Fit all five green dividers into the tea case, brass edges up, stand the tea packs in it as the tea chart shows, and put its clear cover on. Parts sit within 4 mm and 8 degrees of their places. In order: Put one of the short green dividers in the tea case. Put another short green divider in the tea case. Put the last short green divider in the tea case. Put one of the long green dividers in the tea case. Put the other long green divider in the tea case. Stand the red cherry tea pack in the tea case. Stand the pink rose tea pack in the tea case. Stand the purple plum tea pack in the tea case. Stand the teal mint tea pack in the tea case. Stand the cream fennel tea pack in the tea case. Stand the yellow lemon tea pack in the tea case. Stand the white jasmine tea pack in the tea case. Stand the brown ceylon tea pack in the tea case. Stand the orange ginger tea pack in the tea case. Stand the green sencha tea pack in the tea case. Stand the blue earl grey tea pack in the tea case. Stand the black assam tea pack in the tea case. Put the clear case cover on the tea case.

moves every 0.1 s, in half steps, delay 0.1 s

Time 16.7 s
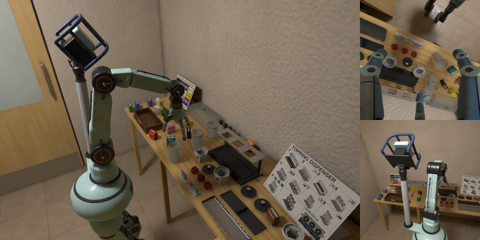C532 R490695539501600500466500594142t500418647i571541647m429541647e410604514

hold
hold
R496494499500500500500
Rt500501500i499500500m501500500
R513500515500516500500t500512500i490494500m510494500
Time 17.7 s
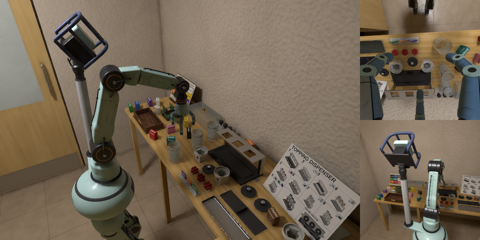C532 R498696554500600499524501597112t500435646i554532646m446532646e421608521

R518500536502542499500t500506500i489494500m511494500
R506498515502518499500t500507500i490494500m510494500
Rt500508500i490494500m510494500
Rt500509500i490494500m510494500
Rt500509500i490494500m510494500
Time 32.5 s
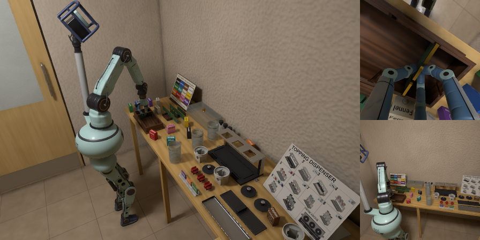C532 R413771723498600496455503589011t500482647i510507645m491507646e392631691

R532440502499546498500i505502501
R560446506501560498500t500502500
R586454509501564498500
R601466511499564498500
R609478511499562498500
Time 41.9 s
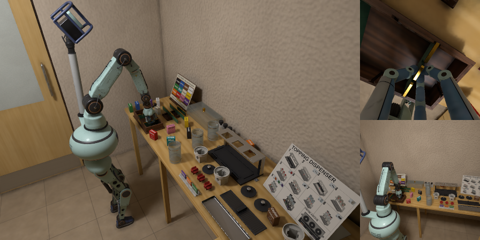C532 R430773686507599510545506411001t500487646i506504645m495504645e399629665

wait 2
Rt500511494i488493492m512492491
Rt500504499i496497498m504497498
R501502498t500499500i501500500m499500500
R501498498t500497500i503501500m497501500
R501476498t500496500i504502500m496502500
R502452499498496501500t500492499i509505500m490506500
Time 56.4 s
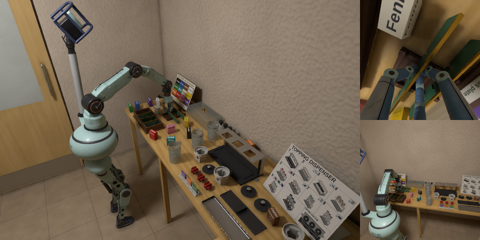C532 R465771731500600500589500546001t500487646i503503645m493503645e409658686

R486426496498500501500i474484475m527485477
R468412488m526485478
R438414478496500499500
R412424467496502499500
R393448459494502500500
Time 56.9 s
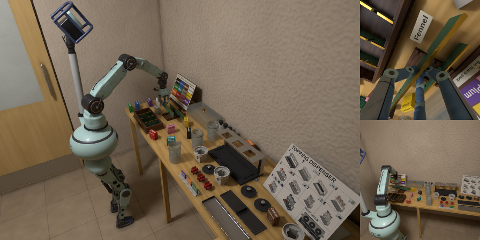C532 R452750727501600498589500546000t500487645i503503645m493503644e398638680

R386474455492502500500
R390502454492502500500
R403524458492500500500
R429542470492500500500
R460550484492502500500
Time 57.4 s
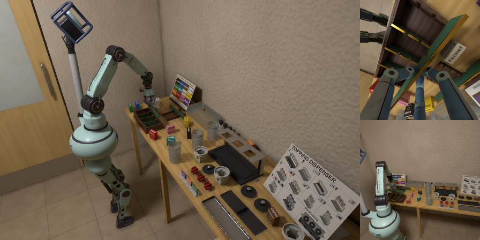C532 R427750717502600493589501545000t500487645i503503645m493503644e386625676

R484534494
R496512499
hold
hold
hold
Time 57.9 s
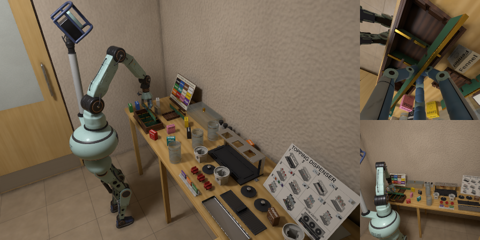C532 R424756716502599490590503544000t500487645i503503645m493503644e386627679

hold
hold
R498508501497496497500
R497518503494494493500
R497520503
R499518502499498498500
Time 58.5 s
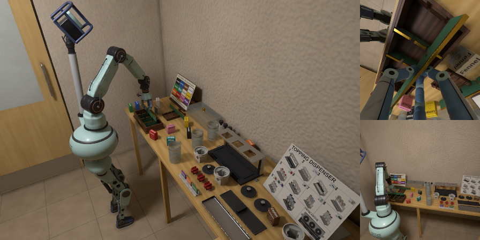C532 R423759716505599487588502547000t500487645i503503645m493503644e386628680

R500518500
R500520500
R499516502
R499510504
R499510502
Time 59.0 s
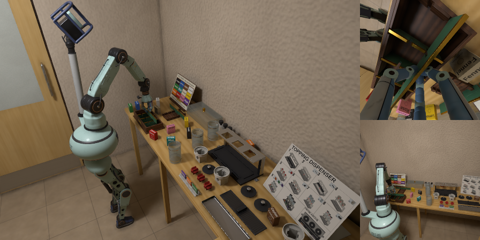C532 R423763716505599488588501547000t500487645i503503645m493503644e388631683

R498516501502500501500
R500526500505500503500
R500534500505500503500
R501538502
R500536500
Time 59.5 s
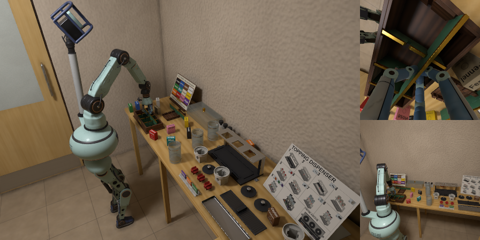C532 R423771716504599490588502547000t500487645i503503645m493503644e391635685

R501522502502500499500
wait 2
Rt500518490i480487483m521488485
R502504501t500506497i493495495m508496496
R502502501t500499500i501500500m499500500
Rt500497500i502502500m497502500
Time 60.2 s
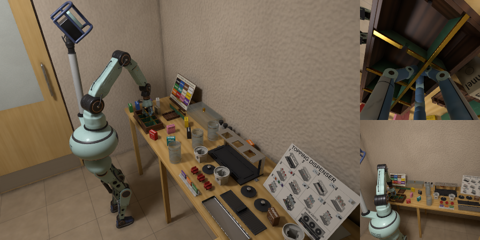C532 R423773716504600491588501547003t500486646i504504646m492504645e392637686

R503500503t500497500i503502500m497502500
R502494501
R501474502i504502500
R502452501t500499499
R516436506t500500499
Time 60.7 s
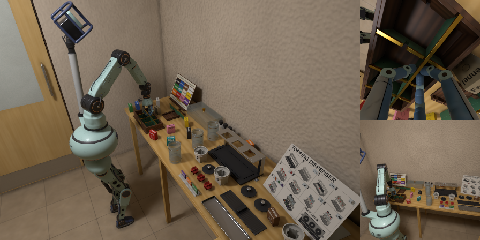C532 R424769716504600491588501547010t500482646i506506645m489506645e391635685

R535432515i503501501m499501500
R566438529501500502500t500502501i506503502m497502501
R595446542503502503500t500501501i507502501
R611464548507502504500i505502501m497502501
R616482551511502503500
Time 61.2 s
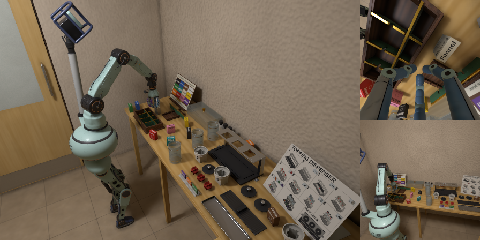C532 R444752725502600494589501547016t500483646i513508646m487507646e394635681

R618498550511500503500
R617510548t500499500i501500500
R615526547504500499500
R606538545
R575548531
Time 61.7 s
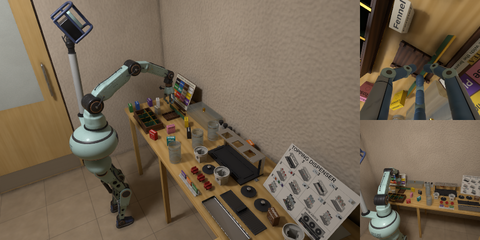C532 R474756737499600499589501546018t500482646i515508646m486508646e411663687

R545552519
R521534509
R507512502502500499500
hold
hold
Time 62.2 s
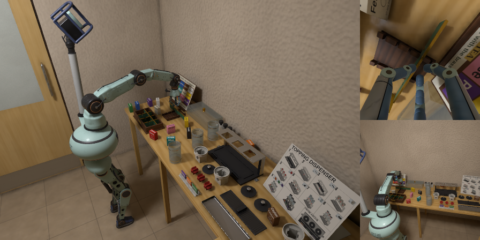C532 R481763740500600500589500546018t500482646i515509646m486508646e415675689

hold
hold
hold
R500520500t500497500i503502500m496502500
R500538500
R500544500500502500500
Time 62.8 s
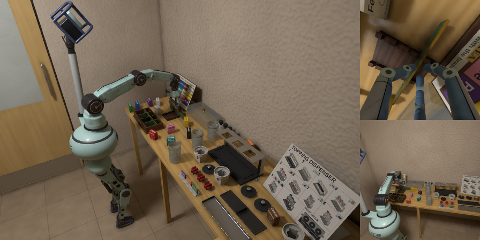C532 R480767740500600500589500546023t500480646i517510646m483509646e415678689

R502534499
R500520500
hold
R500500500
hold
Rt500504500i496498500m504498500
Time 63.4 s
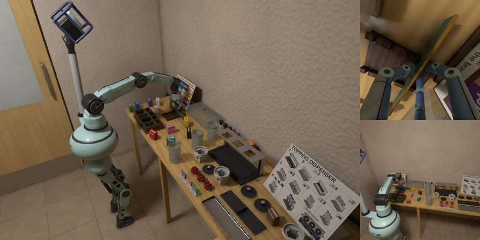C532 R480772740500600500589500546025t500479646i518510646m482510646e416681689

R500502500
Rt500504500i496498500
R500502500t500504500i496497500m504498500
R500502500t500504500i496497500m504498500
R500504500t500504500i496497500
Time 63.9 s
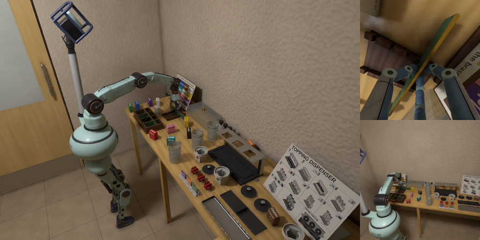C532 R481773739500600500589500546013t500486646i512507647m487507646e416681689

Rt500504500i496498500m504498500
R500502500t500499500i499500500m504498500
R500504500m504497500
Rm504497500
Ri501500500m504497500
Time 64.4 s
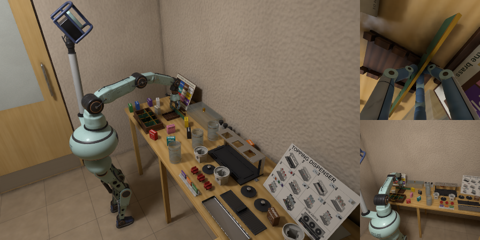C532 R481773739500600500589500546008t500485647i510506647m492505647e416681689

Rm505497500
Rt500510495i488493493m511493492
R500498500t500519490i477486484m521487482
R500492500t500525485i471483476m527483473
R500472500t500523486m526484475
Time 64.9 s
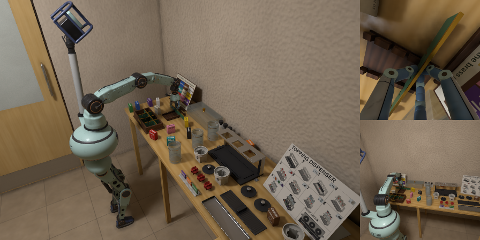C532 R481773739500600500589500546001t500487646i506504645m496504645e416681689

R498450501t500523486
R483432499
R460424492498500499500
R431422484
R408432474496500499500
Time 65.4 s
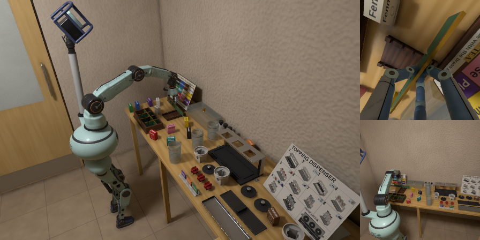C532 R472756738501600500589499546000t500488645i506504645m496504645e410660687

R394446461492500500500
R393462451490502501500
R389478444489502499500
R387490438490502501500
R388500440
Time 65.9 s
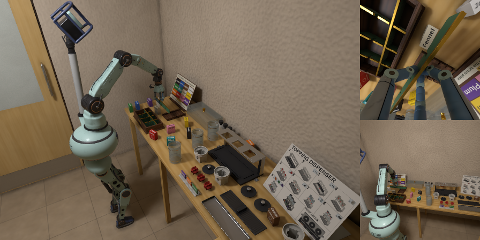C532 R446747727503600493589501545000t500488645i506504645m496504645e395636681

R389508444496500501500
R391518445
R399528449496500501500
R428538464
R459542478
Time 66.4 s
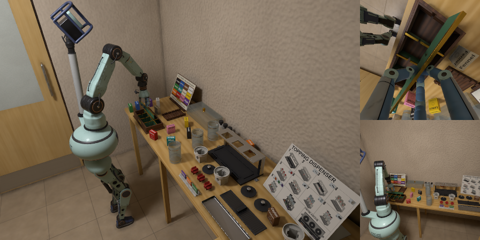C532 R417751712503600491589502545000t500488645i506504645m496504645e382622675

R481530491
hold
hold
R500500500
hold
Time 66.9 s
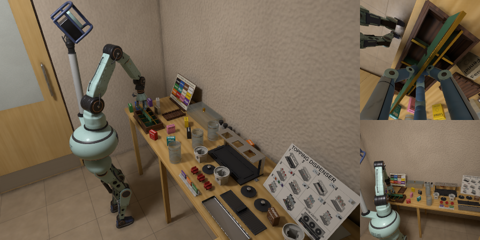C532 R414756711502600490589502545000t500488645i506504645m496504645e381623676

hold
hold
R500510500499500498500
R500522500
R500522500
R500516500499502498500
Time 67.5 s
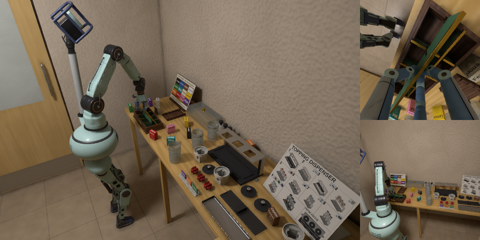C532 R414759711503599490589502545000t500488645i506504645m496504645e382624678

R500516500
R500518500500500500500
R499514502
R499510504
R499512502
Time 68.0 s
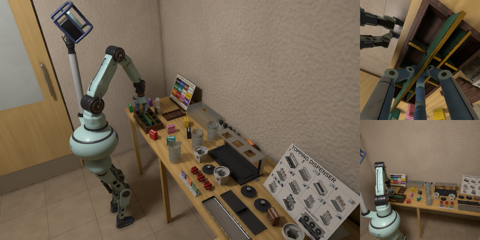C532 R413763711503599490590502544000t500488645i506504644m496504645e384627680

R499516502502500501500
R501526502505500503500
R500534500m527483475
R501538502502500501500
R500536500502500501500
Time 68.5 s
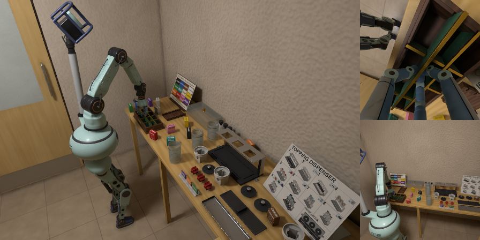C532 R414771711501600492590502544000t500488645i505504644m496504645e388631683

R500522500
R500508500
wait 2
R501506502t500512494i486492491m515491490
Rt500501500i499500500m501500500
R502506501t500498500i502501500m498501500
R503504503t500496500i503502500m497502500
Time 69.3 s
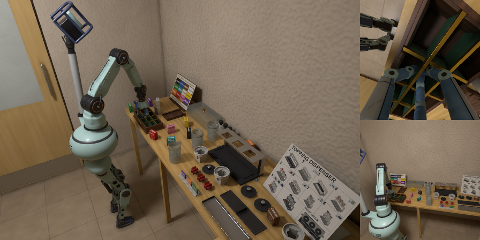C532 R414773711501600493590502544003t500486646i506505645m494504646e389633684

R503500503i504502500m498501499
R502494501m499501499
R501474502i505502501
R500452500i505502501
R504438484500496500500i502500500
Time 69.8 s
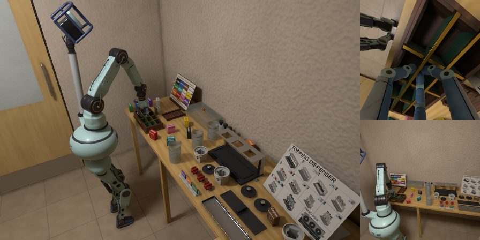C532 R414770711501600493590502544010t500482646i509506645m491506645e388632683

R514434467502492501500i502501500m498502500
R525436439502488501500t500501500i503501501m495503501
R532444414501488502500m495502501
R537452396501486502500t500500501i503501502m496501501
R540464391502482501500i502501501
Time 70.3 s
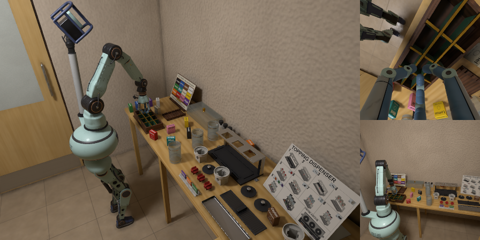C532 R421752693501600496584501553016t500483646i513508646m487508646e383617664

R542478389502480501500
R544492388502482501500m499501500
R545502386500486500500
R543510386500488500500
R543520393500490500500
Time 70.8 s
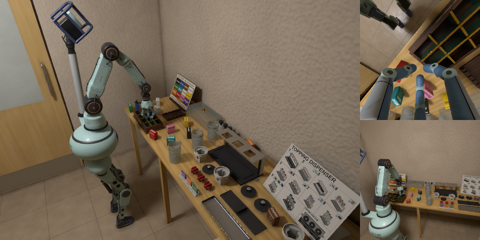C532 R432750662500600499575500566018t500483647i515508646m485509646e386614648

R540530404500490500500
R529540432500490500500
R517544458500492500500
R509530481
R502512493
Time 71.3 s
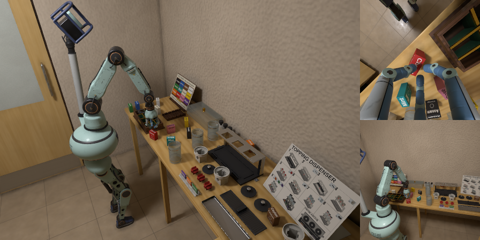C532 R438758646500600501570500571018t500483647i515508646m485509646e395619642

hold
hold
hold
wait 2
R502502499500498500500t500488499i511506500m490506500
R504506499t500479499i518511500m482510500
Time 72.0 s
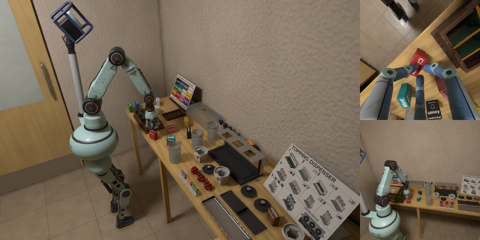C532 R438759646500600500570500571019t500482647i515508646m485509646e397620642

R505510496500498500500t500482500
R507512496500496500500
R507516496
R505520496500498500500
R501524498
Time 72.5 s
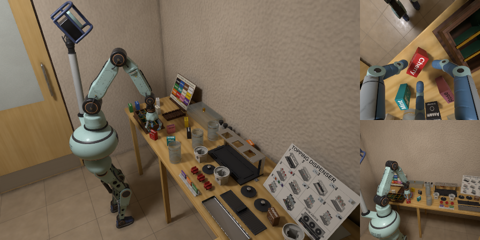C532 R440762645500600500568500573059t500463647i532519646m468519646e400622642

R499524498
R500522500
R500518500
R500510500
hold
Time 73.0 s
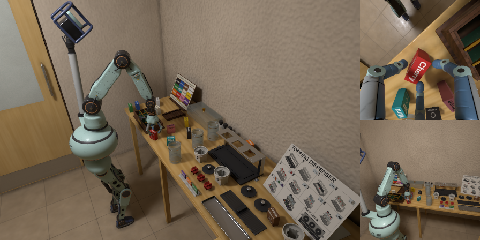C532 R440768645500600500568500573059t500462647i533519646m467519646e404626642

hold
hold
Rt500505500i496497500m504498500
R500502500
R500504500t500505500m504498500
Rt500505500i496498500m504498500
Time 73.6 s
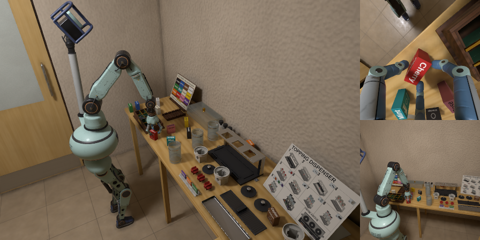C532 R440768645500600500568500573053t500466647i530517646m470518646e404626642

R500502500t500505500i496498500m504497500
R500502500t500505500i496498500m504497500
R500502500t500505500i496498500m504497500
Rt500500499i496498500m504497500
Rt500500499i501500500m504497500
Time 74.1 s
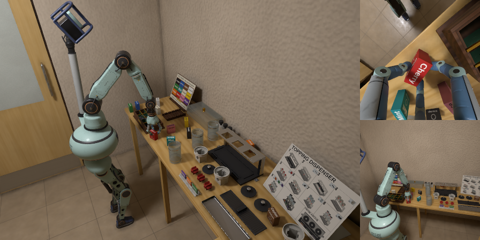C532 R440769645500600500568500573041t500471647i524515647m476515647e405626642

R500494500m505497500
R500474500t500503499i498498499m502499499
R499452502t500507498i493495497m505496497
R492432515500502500500t500510497i489493496m508494496
R484422533498506501500t500510497m509493496
R473422559499514502500t500510497i494494498m507493497
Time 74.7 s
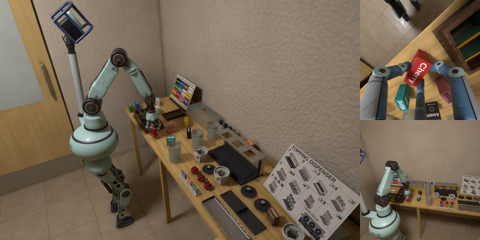C532 R439757647500600500569500572035t500472646i520513645m480513645e393618643

R461430582499520502500i497494499m504493498
R452448596499524504500
R450466603497526505500m503492498
R449482608497524505500
R448494610499520504500i494494497m506494497
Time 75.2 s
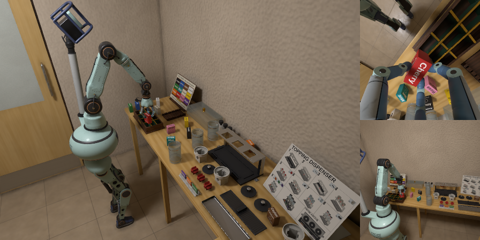C532 R429743668498600498581503559033t500472647i519513645m482513645e380612649

R445502615501516504500
R444508613501512502500
R449518608501508502500
R455528598502508501500
R466540572502506501500
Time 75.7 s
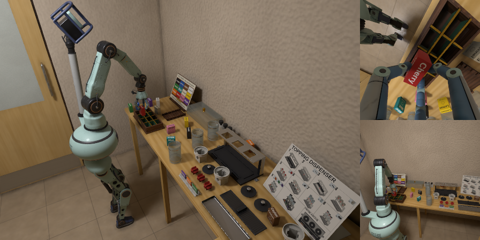C532 R414744700496600496588505547032t500472647i518513645m483513645e377615665

R479544543
R491530521
hold
R498502501
hold
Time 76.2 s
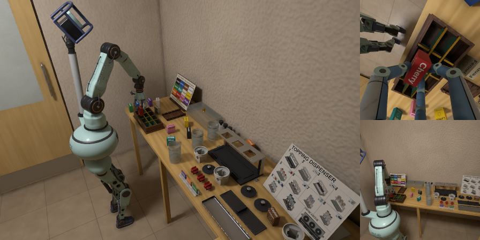C532 R410751709495600497589505545032t500472647i517513645m483513645e379619671

hold
hold
Ri496494498m504493497
hold
hold
R501512498504500501500
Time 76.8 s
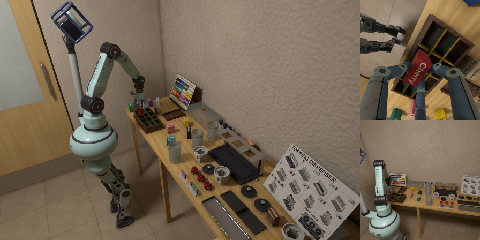C532 R410751709495600497589505545032t500472647i517513645m483512645e379619670

R501524496508500500500
R501536496
R499544498
R498548499i497493498
R498544501
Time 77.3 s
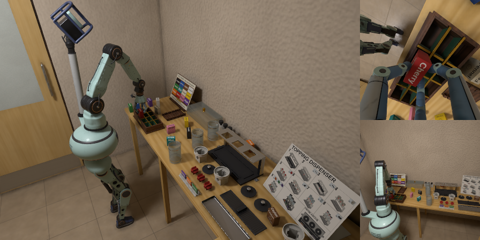C532 R410759708495600501589504545032t500472647i517513645m483512645e383622673

R500536500
R500528500
Rm503493498
R500506500t500510497i495495497m504495498
hold
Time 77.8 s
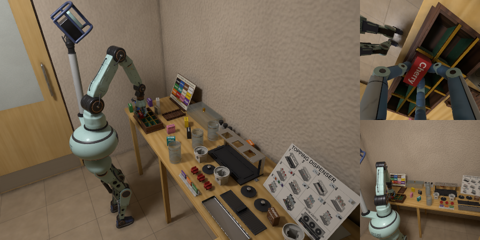C532 R410767708495600501589504545031t500471647i518512645m483512644e387627677

hold
Rt500505499i498497499m502497499
R502506501t500499500i501500500m500499500
Rt500498500i503501500m498501500
R502502501t500496500i504502500m496502500
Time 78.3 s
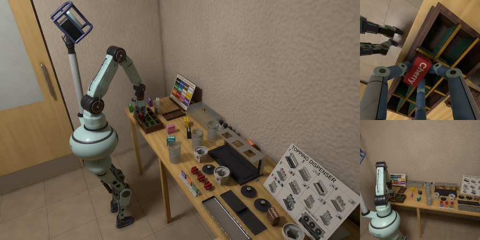C532 R410767708495600501589504545032t500471647i517513645m483512644e387627677

R500480500t500496500i505502500
R501456498501504498500m496502501
R512440490499522498500t500499500i505501501m495502501
R527440478498544499500t500501500i505501501m494502501
R551446461498556499500i504501501m494501501
